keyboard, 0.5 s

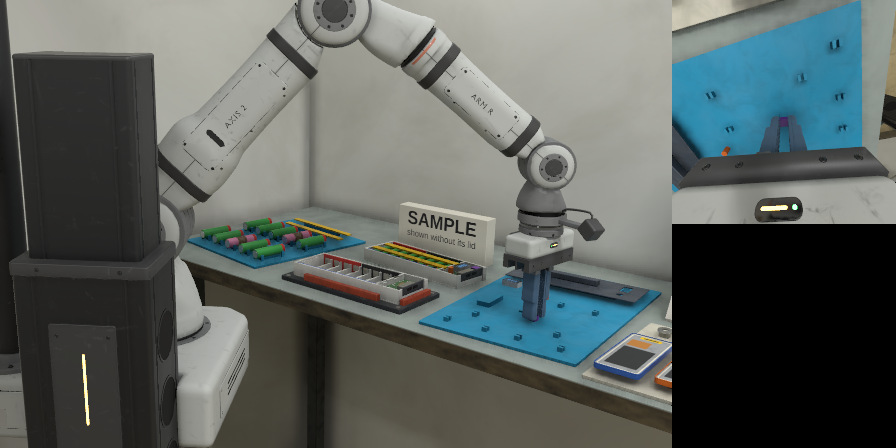R 304 415 1129, 0 100 0, -75 0 -66, 12. Camera 1257, 0 25 97, 100 -1 0

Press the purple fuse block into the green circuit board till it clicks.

> a1 r13 w1 x12
